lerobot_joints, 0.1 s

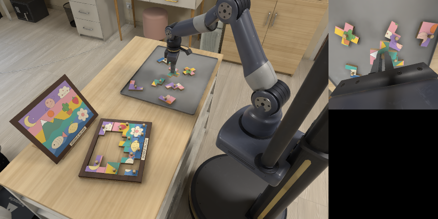R joints 1 46 74 0 60 -32, 578 -6 889, 0 0 -100, -52 85 0, 11. Torso joints 476. Base. Camera -101 755 1645, 48 -49 -72, -72 -70 0
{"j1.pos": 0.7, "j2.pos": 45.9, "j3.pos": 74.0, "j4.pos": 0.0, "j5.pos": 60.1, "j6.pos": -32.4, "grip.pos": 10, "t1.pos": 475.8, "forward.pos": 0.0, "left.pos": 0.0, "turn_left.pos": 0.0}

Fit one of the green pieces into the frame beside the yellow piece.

{"j1.pos": -6.1, "j2.pos": 44.1, "j3.pos": 77.2, "j4.pos": 0.2, "j5.pos": 58.8, "j6.pos": -38.5, "grip.pos": 0, "t1.pos": 475.8, "forward.pos": 0.0, "left.pos": -0.1, "turn_left.pos": 0.0}
